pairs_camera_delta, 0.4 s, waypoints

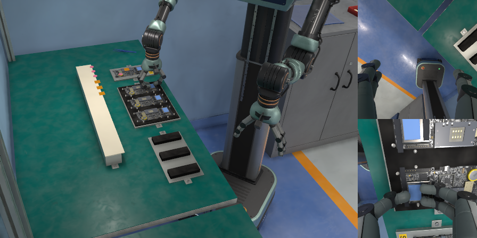R -126 -149 1799, -8 79 60, -93 16 -33, 15, tips 0 -20 130, 12 12 131, -12 12 131. L 249 70 1231, -4 79 61, -87 -33 37, 126, tips 0 75 145, 12 -74 147, -12 -74 147. Base. Camera 1004, 4 -79 -61

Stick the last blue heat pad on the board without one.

R: position x=+0 y=+1 z=+0 rotation rx=+0.0 ry=-0.1 rz=-0.1 grip=+6 thumb thumb_x=+0 thumb_y=-3 thumb_z=+0 index index_x=+0 index_y=+3 index_z=+0 middle middle_x=+0 middle_y=+3 middle_z=+0 | L: position x=+0 y=+0 z=+0 rotation rx=-0.1 ry=+0.0 rz=+0.0 | base forward=+1 left=+1 turn_left=+0.0
